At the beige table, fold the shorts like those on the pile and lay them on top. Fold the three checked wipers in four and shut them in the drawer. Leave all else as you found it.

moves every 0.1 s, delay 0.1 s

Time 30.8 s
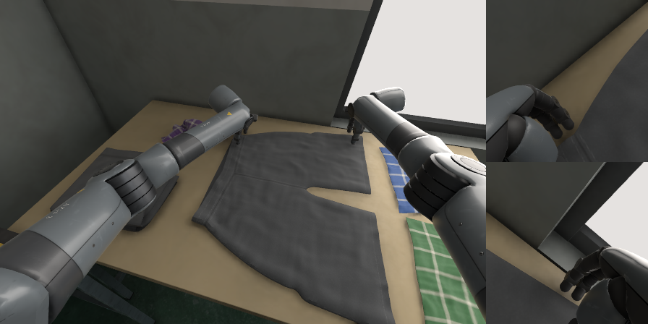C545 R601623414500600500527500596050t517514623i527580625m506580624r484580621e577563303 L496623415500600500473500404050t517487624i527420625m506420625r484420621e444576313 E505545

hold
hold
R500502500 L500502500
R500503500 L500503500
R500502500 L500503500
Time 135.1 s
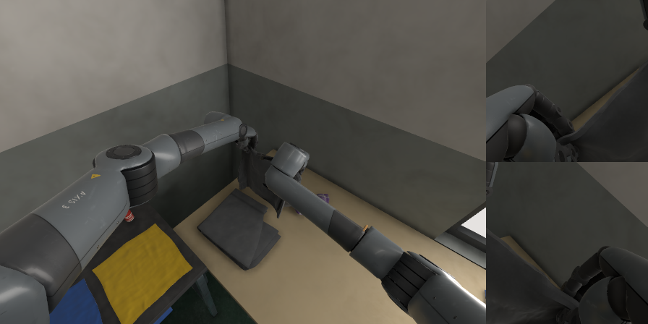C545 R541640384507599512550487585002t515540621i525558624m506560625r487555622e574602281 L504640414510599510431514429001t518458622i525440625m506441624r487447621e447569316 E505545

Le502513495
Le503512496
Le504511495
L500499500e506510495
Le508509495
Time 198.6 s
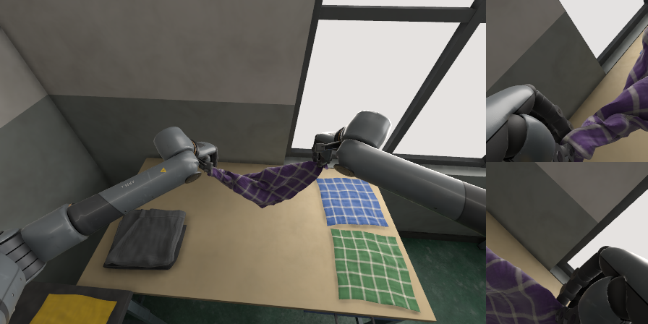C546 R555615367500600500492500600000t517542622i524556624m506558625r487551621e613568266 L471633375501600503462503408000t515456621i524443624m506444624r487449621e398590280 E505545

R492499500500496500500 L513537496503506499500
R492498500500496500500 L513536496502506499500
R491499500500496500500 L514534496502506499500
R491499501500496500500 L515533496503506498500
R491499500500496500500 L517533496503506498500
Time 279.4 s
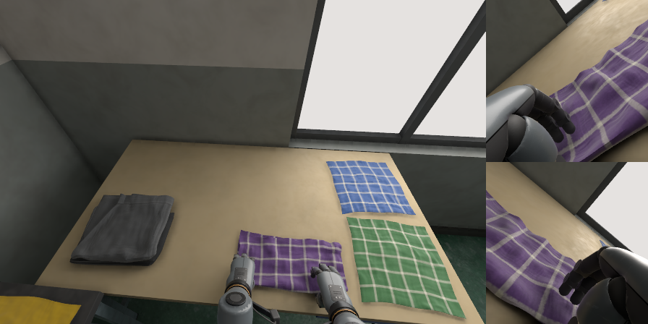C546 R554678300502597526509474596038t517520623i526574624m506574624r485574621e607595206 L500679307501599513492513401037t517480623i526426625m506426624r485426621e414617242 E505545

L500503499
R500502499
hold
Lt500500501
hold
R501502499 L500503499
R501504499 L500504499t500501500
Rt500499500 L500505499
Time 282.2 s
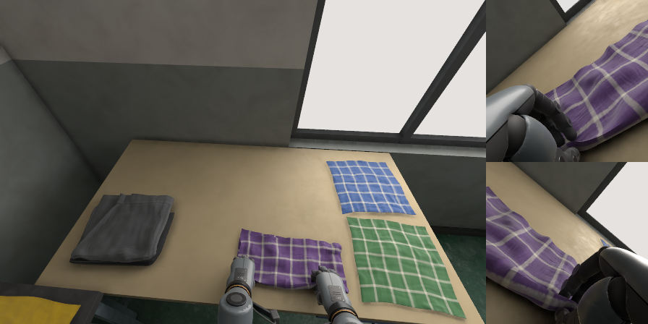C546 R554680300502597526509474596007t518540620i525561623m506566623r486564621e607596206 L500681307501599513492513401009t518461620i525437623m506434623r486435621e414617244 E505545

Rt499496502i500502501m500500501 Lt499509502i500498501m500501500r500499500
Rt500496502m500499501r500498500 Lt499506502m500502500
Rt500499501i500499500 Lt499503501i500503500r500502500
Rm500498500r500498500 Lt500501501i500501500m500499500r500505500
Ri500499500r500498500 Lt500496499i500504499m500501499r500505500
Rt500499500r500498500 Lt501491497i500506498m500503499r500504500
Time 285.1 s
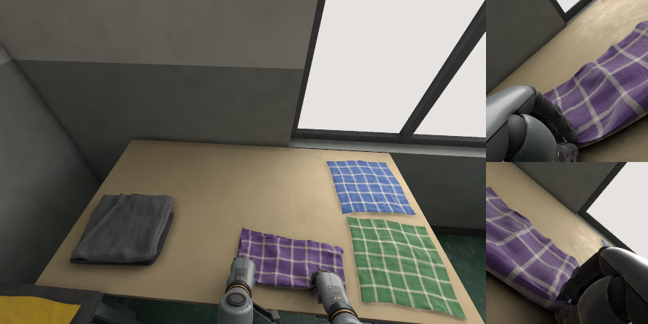C546 R553680300502597526509474596000t518542622i524558624m506558624r487553621e606596206 L500681307501599513492513401000t518457621i525442624m506441624r487445621e414617244 E505545

R502491501499500500500 L500491500
R502488501 L500488501
R501487501498500500500 L500486501
R500486502 L500485502
R501485504499500500500e507496514 L500484503m500507497
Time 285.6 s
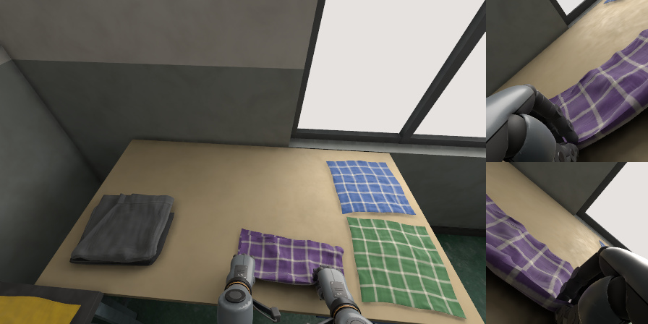C546 R554675301502597524509476597000t518542622i524558624m506558624r487553621e608594206 L500675308501599513492513401000t518457621i525442624m506441624r487446621e413617243 E505545

R502483505498500500500 L500482504
R502482506497500500500 L500481504
R502480507497500500500 L501480506
R501478509497500500500 L500478507e503499515
R501478510497500500500 L501477508
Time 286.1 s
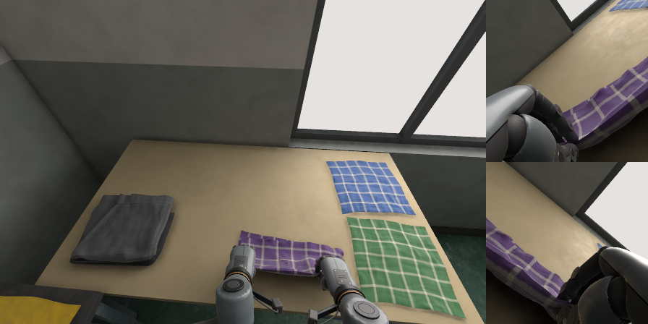C546 R554665304502598520509480598000t518542622i524558624m506558624r487553621e612590210 L501665311501599513491513401000t518457621i525442624m506441624r487446621e413617245 E505545

R502478511497500500500 L501477509
R502477511498500500500 L501476509
R502477510498500500500e507494523 L500477509
R501477509498500500500 L500477509
R501478509498500500500 L501478509
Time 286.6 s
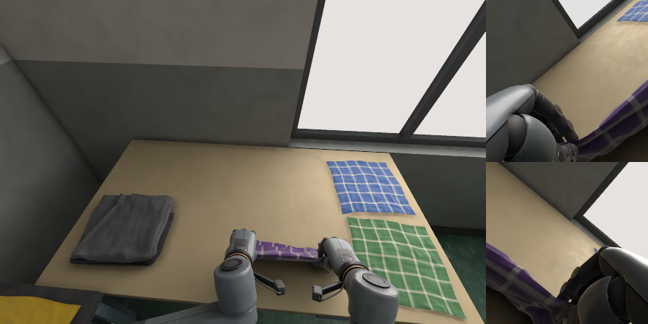C546 R555652311501599515509485599000t518542622i524558624m506558624r487553621e617585217 L501652316501599513491513401000t518457621i525442624m506441624r487446621e413616249 E505545

R501478508 L501478509499500501500e508499519
R502479508499500500500 L501478509e509499521
R502478509 L501478509499500500500e509499519
R502479509499500500500 L501479509499500500500e510499518
R502478509 L501478509499500500500e511498519
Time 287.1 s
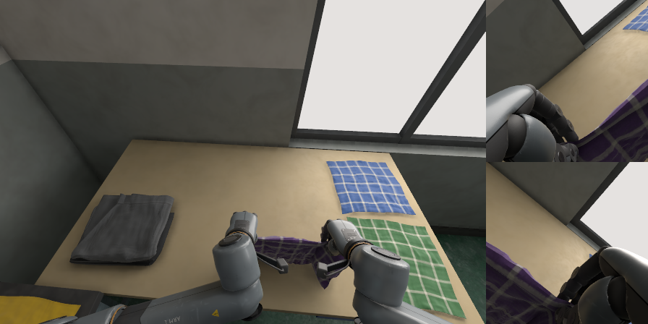C546 R555640316501599512509488599000t518542622i524558624m506558624r487553621e620580222 L501640321501599512491512401000t518457621i525442624m506441624r487446621e416616255 E505545

R502480507499500500500 L501480508499500501500
R501488504 L501488505
R501496500 L501496501500500500500
hold
hold
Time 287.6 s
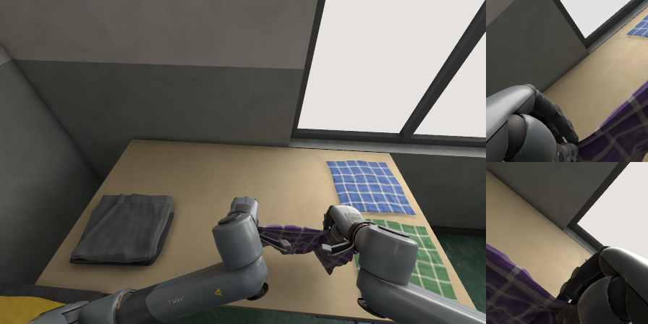C546 R555632320501599511509489599000t518542622i524558624m506558624r487553621e621577226 L502632325501599510491510401000t518457621i525442624m506441624r487446621e419616260 E505545

hold
hold
R501502499
R502502499
hold
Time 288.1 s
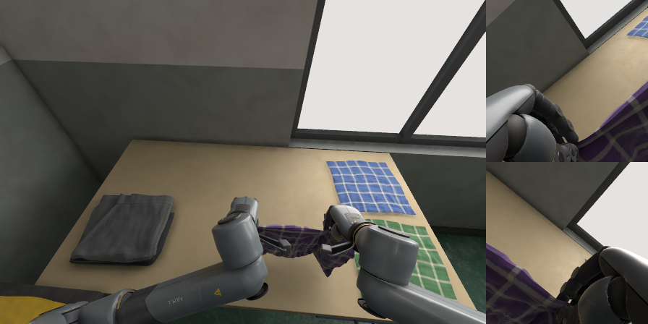C546 R555632320501599511509489599000t518542622i524558624m506558624r487553621e621577226 L502632325501599510491510401000t518457621i525442624m506441624r487446621e419616260 E505545

R501501498
hold
hold
hold
hold
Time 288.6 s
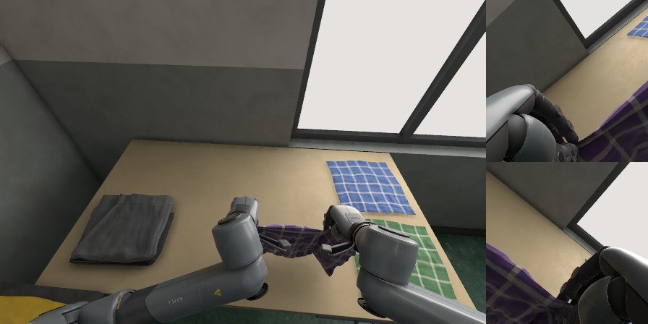C546 R556632320501599511509489599000t518542622i524558624m506558624r487553621e621577226 L502632325501599510491510401000t518457621i525442624m506441624r487446621e419616260 E505545

hold
hold
hold
hold
hold
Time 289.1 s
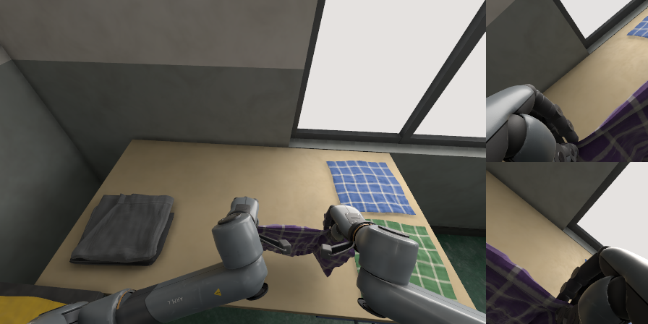C546 R556632320501599511509489599000t518542622i524558624m506558624r487553621e621577226 L502632325501599510491510401000t518457621i525442624m506441624r487446621e419616260 E505545

hold
hold
hold
hold
hold
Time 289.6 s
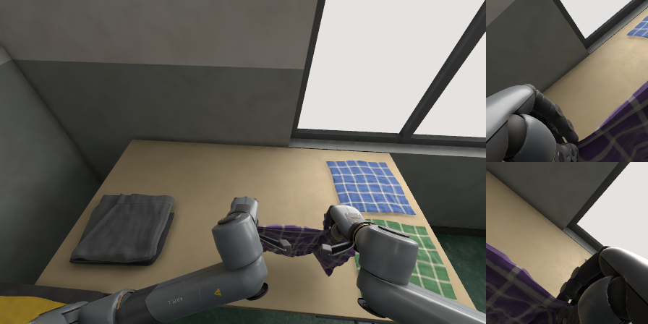C546 R556632320501599511509489599000t518542622i524558624m506558624r487553621e621577226 L502632325501599510491510401000t518457621i525442624m506441624r487446621e419616260 E505545

hold
hold
hold
R501502498 L499502499
R500509499499501500500 L499509500
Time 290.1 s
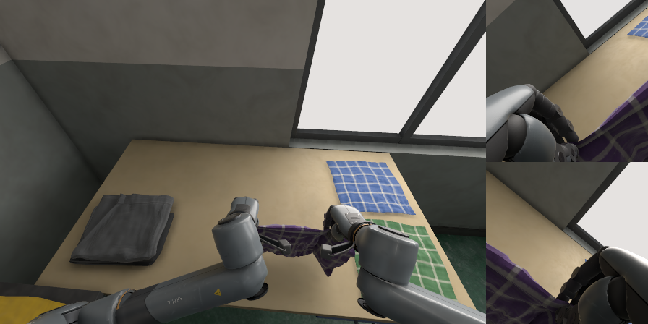C546 R556632320501599511509489599000t518542622i524558624m506558624r487553621e621577226 L502632325501599510491510401000t518457621i525442624m506441624r487446621e419616260 E505545

R499517501 L499517501499500500500
R499520503499500500500 L499520503
R500519505 L499520505499500500500
R500518507499500500500 L499518507498500501500
R500517508498500500500 L499516509498500501500
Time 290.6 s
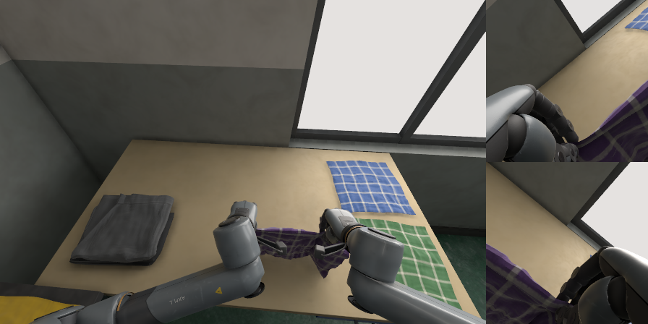C546 R555640322501600509509491599000t518542622i524558624m506558624r487553621e619582228 L501640327501600508491508401000t518457621i525442624m506441624r487446621e418616258 E505545

R501515511498500500500 L500515512498500500500
R501515513498500501500e493509522 L501514514498500500500
R502515515498500501500 L501514515498500500500
R502515515497500500500 L501515515498500500500
R502515515497500500500 L501516515498500500500
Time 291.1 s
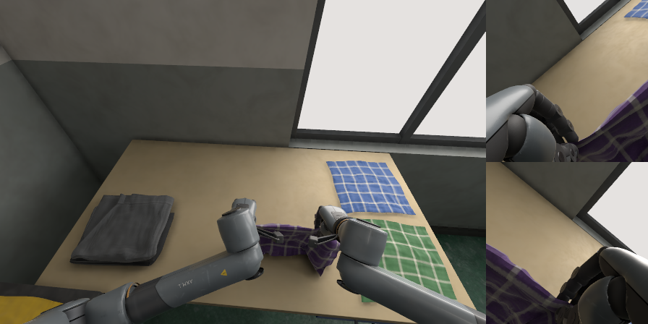C546 R555648330500600504509496599000t518542622i524558624m506558624r487553621e616587234 L501648335500600504491504400000t518457621i525442624m506441624r487446621e420616261 E505545

R501515516497500500500 L501516515497500500500e508496518
R501517516497500500500 L500516516497500500500
R501517516497500500500 L500517517497500501500
R501517516497500500500 L501517517497500501500
R502517516497500501500t503523489 L502517516497500500500
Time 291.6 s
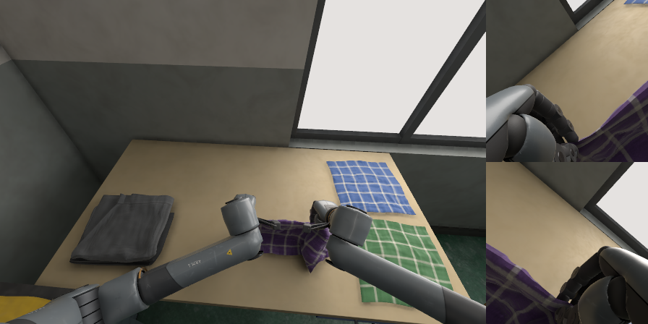C546 R556657339500600498509502600000t518542622i524558624m506558624r487553621e612591242 L502657344499600498491498400000t518457621i525442624m506441624r487446621e423615266 E505545

R502517516497500501500 L501516516497500500500
R502516516497500500500 L501516517497500500500
R502515517497500500500 L501515516497500500500
R502514516497500500500 L501515516497500500500
R501514516497500500500 L501514516497500501500
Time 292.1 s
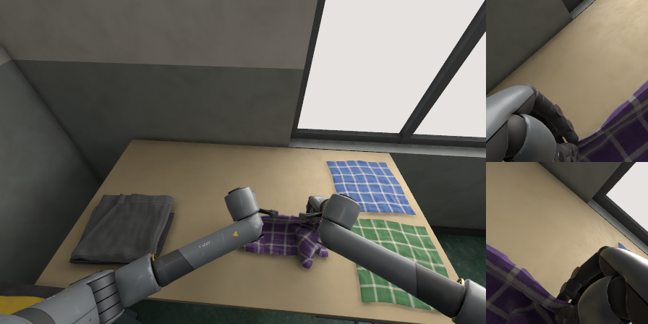C546 R557666349499600491509509599000t518542622i524558624m506558624r487553621e605595252 L503666354499600490491490401000t518457621i525442624m506441624r487446621e430613273 E505545

R502514516497500500500 L501514516497500501500
R502513515497500500500 L501513516497500500500
R502513515497500500500 L501513515497500500500
R501512515497500501500 L501512514497500500500
R502510514497500501500e482498527 L501510514497500500500
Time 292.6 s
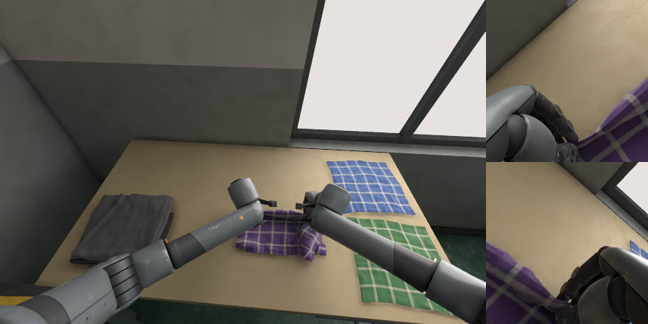C546 R557673357498599485509515598000t518542622i524558624m506558624r487553621e600597259 L504672363499599485491484402000t518457621i525442624m506441624r487446621e436610279 E505545

R502509513497500500500 L501509513497500501500
R502508512498500500500 L501508512498500501500
R502507512498500500500 L500507512498501500500
R501506510498500500500 L500505510498500500500
R500503506 L500503505
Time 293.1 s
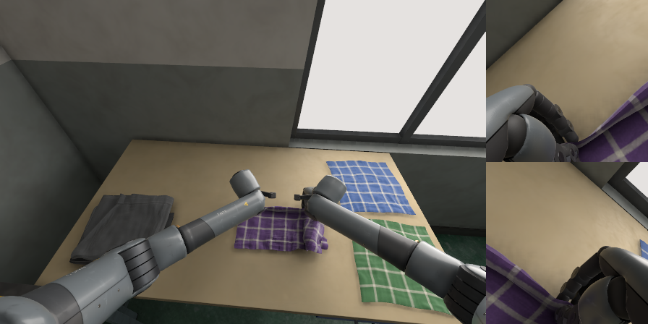C546 R558677366498598480509521597000t518542622i524558624m506557624r487553621e593596269 L504677371498598479491479403000t518457621i524442624m506441624r487446621e444606286 E505545

hold
hold
L499499497
hold
hold
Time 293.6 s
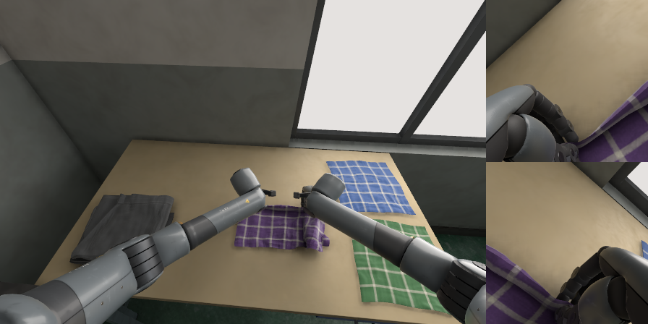C546 R558677366498598479509521597000t518542622i524558624m506557624r487553621e592596270 L504677372498598479492479403000t518457621i524442624m506441624r487446621e445605286 E505545

R500500498
hold
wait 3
R500500498t502522490 Lt502481491
Rt501513494i499490496m500496498r500502500 Lt501489496i499510497m500505498r500499500
Rt500499500i500499499m500501500r499507500 Lt500504501i500500499m500499500r499494500
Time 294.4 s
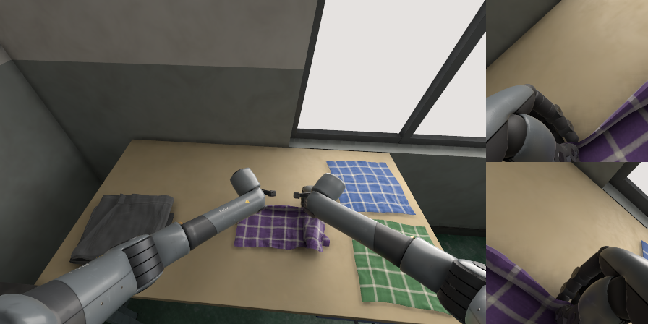C546 R558677366498598479509521597000t518542622i524558624m506557624r487553621e592596270 L504677371498598479492479403000t518457621i524442624m506441624r487446621e445605286 E505545

Rt499488502i501506501m500506501r499510500 Lt499513503i501494501m500496501r499493499
Rt499487502i501507501m500506501 L500499498t499514503m500495501r499492500
Rr500505500 Lm500496500
Rt500496500i500502500 Lt500504500m500499500
hold
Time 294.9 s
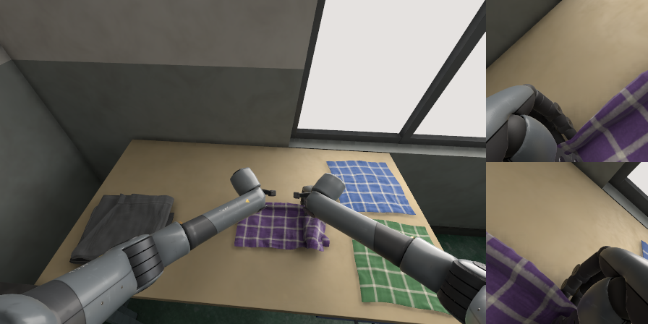C546 R558677366498598479509521597018t517529624i525564625m506564625r486563621e592596270 L504677372498598479492479403018t517470624i525436625m506436625r486436621e445605286 E505545

R500499498t500498500i500502500m500502500r500503500 Lt500502500i500498500m500498500r500498500
Rt500496500i500504500m500504500r500505500 Lt500504500i500496500m500496500r500496500
L499499498
hold
Lr500499500
hold
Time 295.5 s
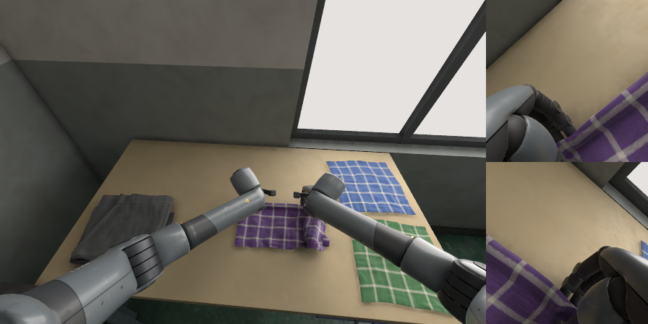C546 R558677366498598479509521597026t517526624i525568625m506568625r485568621e592596270 L504677372498598479492479403025t517474624i525432625m506432625r486432621e445605286 E505545

R500500500t500499500i500501500m500501500r500501500 L500500499t500501500i500499500m500499500r500499500
R500499505501500500500 L500499504501500500500r500499500
R500498510502500500500t500498500i500502500m500502500r500502500 L501498509502501500500t500502500i500498500m500498500r500498500
R501497513503500500500r500501500 L501497512503501500500
R502495511503500499500t500497500i500503500m500503500r500503500 L500494511503500500500t500503500i500497500m500497500r500497500
R503490507505500499500t500496500i500503500m500503500r500503500 L499489507505500499500t500504500i500496500m500497500r500497500
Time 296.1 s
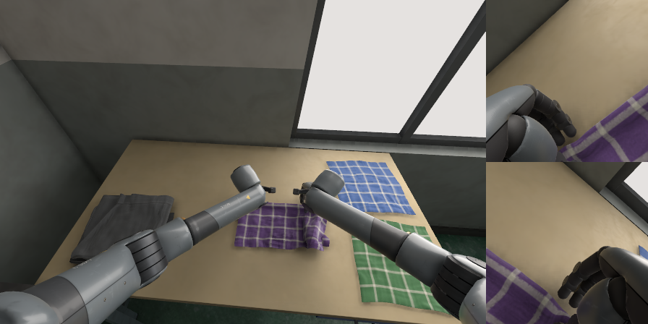C546 R559676372498598482509518598030t517524623i526570625m506570625r485570621e590595272 L505676377498598482491482402029t517476624i526430625m506430625r485430621e448603289 E505545

R502485502508500500500t500497500m500503500 L498485503508500499500t500503500i500497500
R503481499509500499500t500495500i500504500m500505500r500504500 L497481499509500499500t500505500i500496500m500495500r500496500e493498503
R504478498508500499500t500497500i500503500m500503500r500503500 L496479498508500499500t500503500i500498500m500497500r500497500e490498503
R506479496508500499500t500495500i500505500m500504500r500505500 L494478497508500499500t500505500i500496500m500495500r500495500
R509479494508500500500t500498500i500502500r500502500 L491479494508500499500t500502500m500498500r500498500
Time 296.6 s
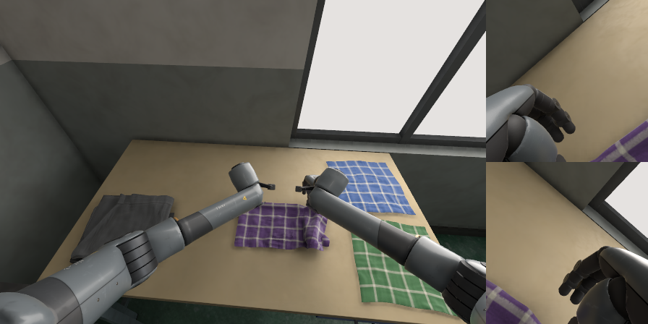C546 R560668374500600495509505599040t517519623i526575625m506575625r485575621e595595269 L504668380499600494491494401040t517481623i526425625m506425625r485425621e441604288 E505545

R512479490508500500500t500496500i500504500m500504500r500504500 L487478491508500499500t500504500i500495500m500496500r500496500
R515478486509500499500i500502500r500502500e514494488 L483478489508500500500t500502500i500498500m500498500r500498500
R517477482509500499500t500495500i500504500m500504500r500504500 L480477487509500499500t500505500i500496500m500496500r500496500
R516479483507500500500 L481479487508500499500r500497500
R510489490504500500500 L488489491
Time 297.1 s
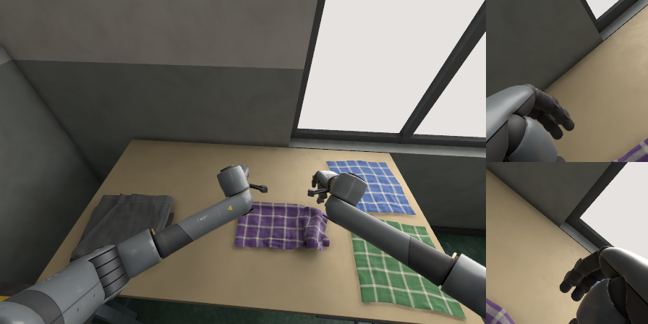C546 R567655370501599511509489599050t516514623i527579625m506580625r484580621e605592257 L496655376501599510491510401049t517486624i527421625m506420625r484420621e427608280 E505545

hold
L500502500
R500502499
hold
hold
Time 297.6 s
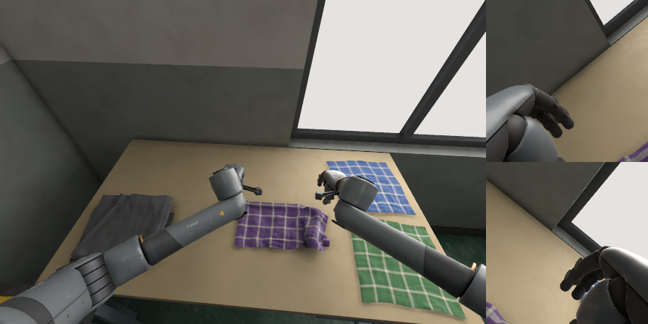C546 R569653367501599514509486599054t516511623i527581625m506582625r484582621e608591253 L493653375501599513491513401054t517489624i527418625m506418625r484418621e423608278 E505545

R500500496 L500499497
L500500497
R501500498
hold
hold
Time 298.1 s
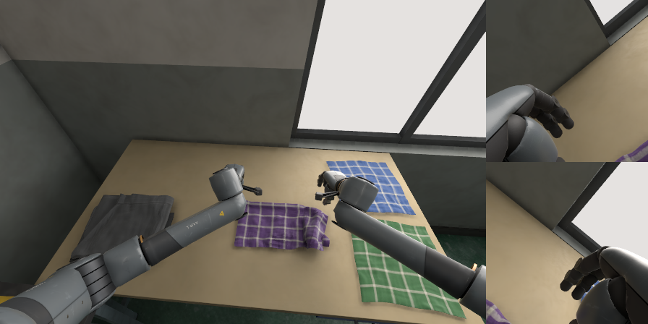C546 R569652367501599514509486599054t516511623i527581625m506582625r484582621e608591253 L493652374501599513491513401054t517489624i527418625m506418625r484418621e423608278 E505545

R483505489498500501500i500501500r500501500 L502509487499500500500m500499500r500499500
R466510480497500502500t500498500i500502500m500502500r500502500 L504518476497500500500t500501500i500498500m500498500r500498500
R460514476497500502500t500496500i500504500m500504500r500504500 L505522473496500500500
R464515478497500502500t500498500i500502500m500502500r500502500 L503521476496500501500t500502500r500498500
R470518479496500502500t501496500i500504500m500504500r500504500e485512509 L503521480496500501500e506501500
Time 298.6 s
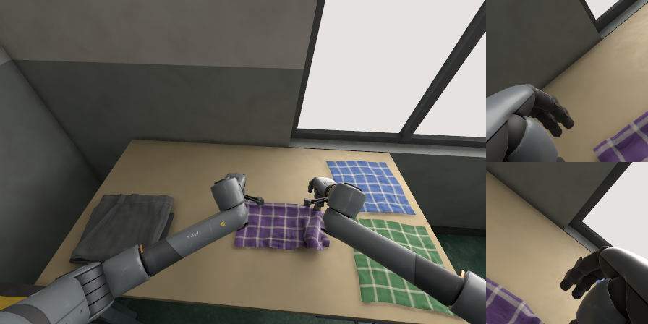C546 R558656361499599511509489599058t516510624i527583625m506584625r484584621e605595252 L495658367501600510492510401056t516489624i527417625m506417625r484417621e423611274 E505545

R475521480496500502500t501498500m500502500 L503522483496500500500i500499500m500499500e506501502
R479524481496500502500t500496500i500504500m500504500r500504500 L503523485496500500500
R481528480496500502500 L503524486497501501500t500501500i500499500m500499500r500499500
R486529482497500502500t500497500i500502500m500503500r500502500 L502523489497501501500
R491527486497500503500 L501520492497500500500
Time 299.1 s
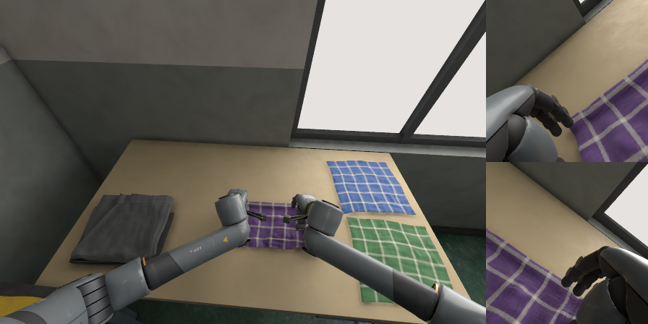C546 R545667351495600504510497599067t517505624i527588625m506589625r484589621e599602250 L496670358500600503491503400058t516491624i527416625m506416625r484416621e424613270 E505545

R496521492r500501500 L500516496
R499516496 L500513498499500500500
R500510498 L500509498
R500506498 L500506498
R500503498
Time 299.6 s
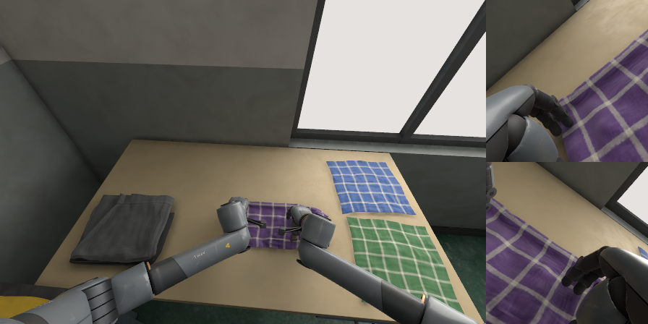C546 R542678347493600501510500600070t517504624i527589625m506590625r484590621e596606248 L496679356500600500491500400059t516491624i527416625m506416625r484415621e427614269 E505545

L500501499
hold
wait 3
R500501499
R501501500
hold
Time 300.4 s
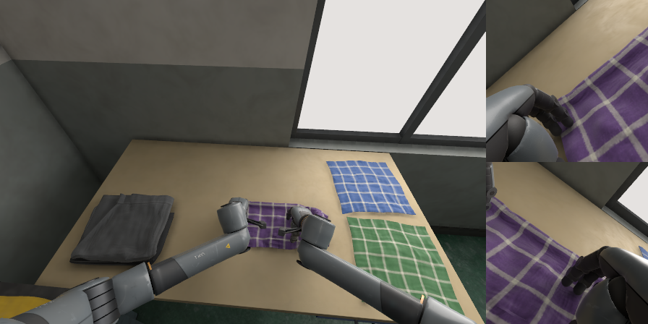C546 R542678347493600501510500600070t517504624i527589625m506590625r484590621e596606249 L496679357500600500491500400059t516491624i527416625m506416625r484415621e427614269 E505545

L500501499
hold
L500500499
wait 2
L500502499
hold
L500501498
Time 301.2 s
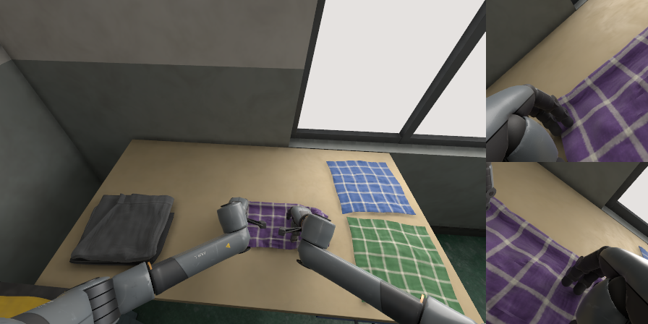C546 R542678347493600501510500600070t517504624i527589625m506590625r484590621e596606249 L496680357500600500491500400059t516491624i527416625m506416625r484415621e427614270 E505545

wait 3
L500501499
L500502499
hold
Lm500499500
hold
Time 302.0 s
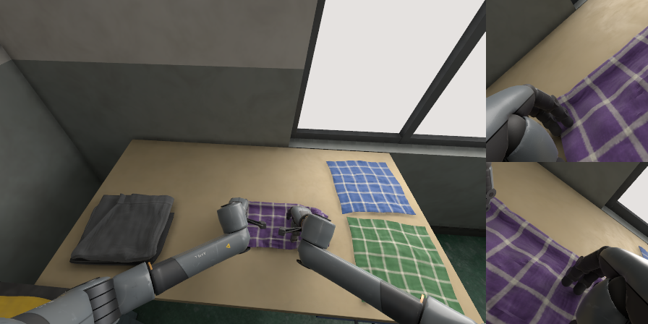C546 R542678347493600501510500600070t517504624i527589625m506590625r484590621e596606249 L496680357500600500491500400059t516491624i527416625m506415625r484415621e427614270 E505545

Li500499499
hold
R503501499
R507502498 L500502498
R510503498
R511502498 Li500500501m500499500
R513501499e503494509
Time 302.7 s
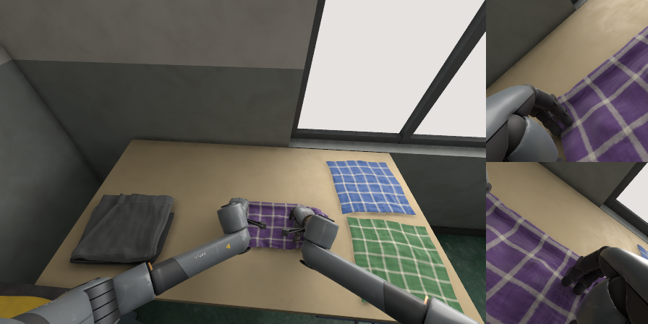C546 R545679347493600501509500600070t517504624i527589625m506590625r484590621e596605248 L496680357500600500491500400060t516491624i527415624m506415625r484415621e427614270 E505545

R514501499
R517501499 Lt501501500
R519501499
R522501499
R523501499
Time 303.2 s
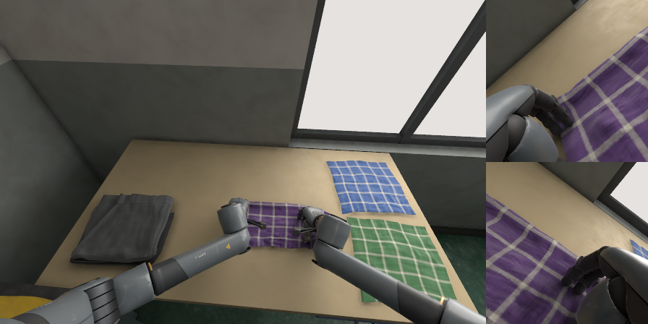C546 R554679348493600501509500600070t517504624i527589625m506590625r484590621e601602247 L496680357500600500491500400060t517492624i527415625m506415625r484415621e427614269 E505545

R523501499
R522501499
R522501500 Li500500499
R520501500
R519500500
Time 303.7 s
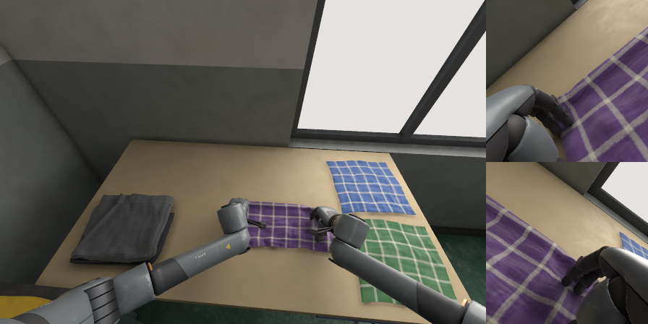C546 R566679348493600501510500600070t517503624i527589625m506590625r484590621e605599245 L496680357500600500491500400060t517492624i527415625m506415624r484415621e427614269 E505545

R518500499
R517500499
R517500499e502493512
R516500500 Lt499500500i500501501
R515499500t500501500i500501500r500499500
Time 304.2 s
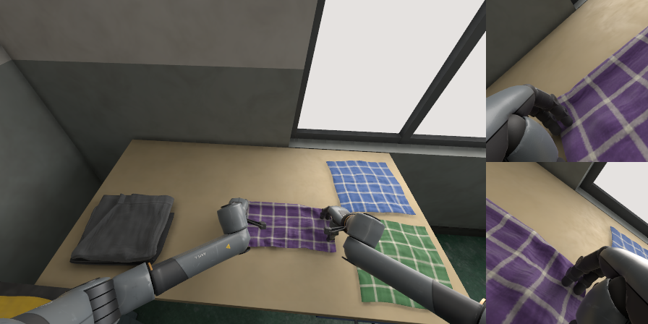C546 R576679348493600501509500600070t517503624i527589625m506590625r484590621e609594244 L496680357500600500491500400060t517492624i527415624m506415624r484415621e427614269 E505545

R512495498501500499500t500505501i500499500m500499500r500495500
R511490498502500498500t500509500i500496500m500498499
R509485497502500498500t500501500i500499500r500499500
R510480496502500497500t500501500i500499500r500498500
R512476493504500497500t500507500i500495500m500496500r500496500
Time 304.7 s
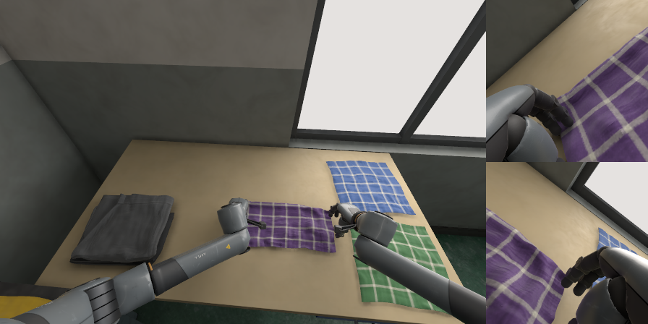C546 R581673348496600504509497600063t517509624i527587625m506588624r484586621e612591242 L496680357500600500491500400060t516492623i527415625m506415624r484415621e427614269 E505545

R514472489506500497500t500502500i500497500m500495501r500497500
R516467484507500497500t500498500i500501500m500500501
R516466481506500498500t500502500i500498500m500498500
R510479486503500499500t500499500i500499500
Rt500502500i500499500 Li500500499
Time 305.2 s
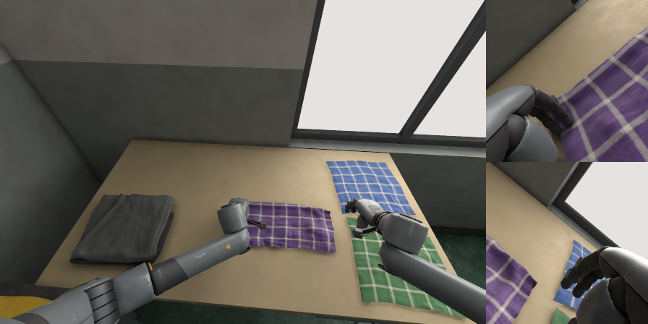C546 R589657342501599514509486599056t517512624i527584625m506584625r484583621e619581231 L496680357500600500491500400060t516492623i527415625m506415624r484415621e427614270 E505545

R500501499t500499500i500499500 Lt501500500
Lm500501500
hold
hold
R501501497
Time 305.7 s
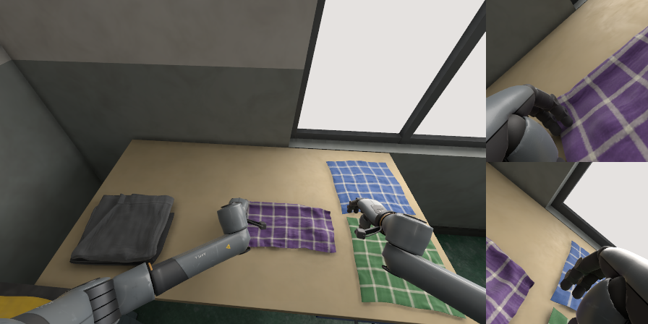C546 R589656342501599514509486599055t517511624i527583625m506583624r484583621e620580230 L496680357500600500491500400060t517492624i527415624m506415624r484415621e427614269 E505545

R501502497 Li500500501m500500501
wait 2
Lm500499500
Li500499500
R500500498 L499499499
R500498496 L499494499
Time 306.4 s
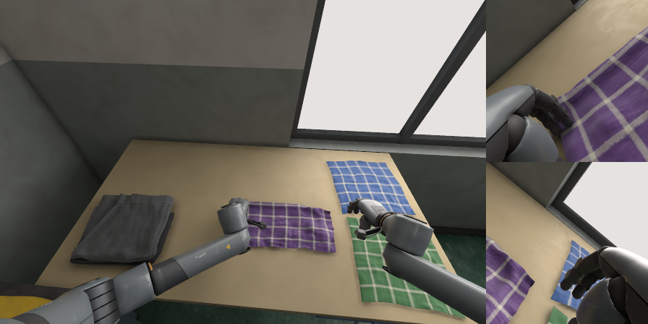C546 R589656342501599514509486599055t517511624i527583625m506583624r484583621e620580229 L496680357500600500491500400060t517492624i527415625m506415625r484415621e427614269 E505545

R500497495e501497510 L500488499
R499496495499501500500e501497511 L500485499
R500495495 L501482498t500499500i500501500m500501500r500501500
R500496494499500500500 L503480496502500500500
R499497494 L507478493t500498500i500500499e502496508
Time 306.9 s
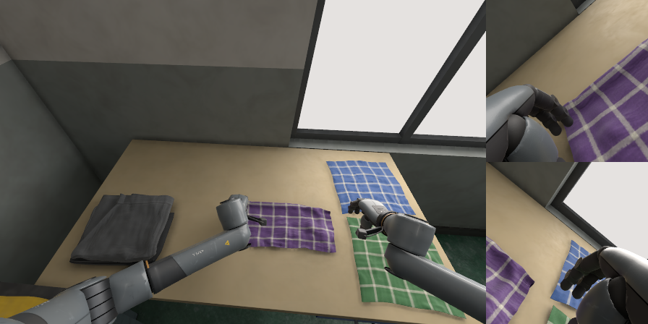C546 R589654340501599513509487599055t517511624i527583625m506583624r484583621e621577229 L496673357500600500491500400060t517492624i527415625m506415625r484415621e426614270 E505545

R499497494 L512476490502500500500t500494500i500502500m500502500e504497508
R500496495499500500500t500501500 L515475488502500500500t500499500i500501500m500501500r500501500e508498507
R500496495t500505500i500497500m500498500 L518477486503500500500i500502500m500501500e511500506
R500496495t500501500i500500499m500499500 L521479486t500501500m500501500r500501500e514500507
R500497494499500500500t500499499 L524481486502500500500e518500509
